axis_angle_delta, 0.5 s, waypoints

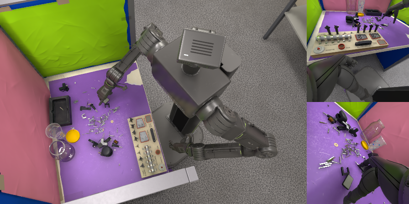R 308 -315 44, 3 -14 -99, 98 20 0, 59, tips 13 -9 103, 13 88 104, 6 36 62, -8 34 56, -18 32 50. L 120 127 41, -48 -49 -73, -88 30 38, 81, tips 13 10 103, 18 -89 104, 3 -90 105, -11 -90 102, -24 -88 86. Base. Camera 457 249 1385, -25 -26 -93, -79 61 4

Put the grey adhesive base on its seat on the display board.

right position: 0.0 0.0 0.0; gripper: 3.1; thumb: 0.0 1.9 -1.2; index: 0.0 -1.9 -1.1; middle: 0.0 0.0 -0.1; little: 0.0 0.0 0.0
left position: 0.0 0.0 0.0
base: 0.0 0.0 0.0
